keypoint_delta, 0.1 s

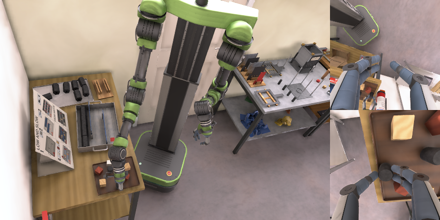R -40 1437 637, -1 100 0, -31 0 95, 29, tips 0 -23 146, 12 22 147, -12 23 147. L 397 1221 836, 0 100 0, 56 0 -83, 21, tips 0 20 146, 12 -18 146, -12 -19 147. Base. Camera 1484, 12 76 64, 99 -16 0

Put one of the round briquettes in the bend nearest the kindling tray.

R500500500495501516505501484t500510497i500496498m500493498 L500500500497500504502500496i500500500m500500500
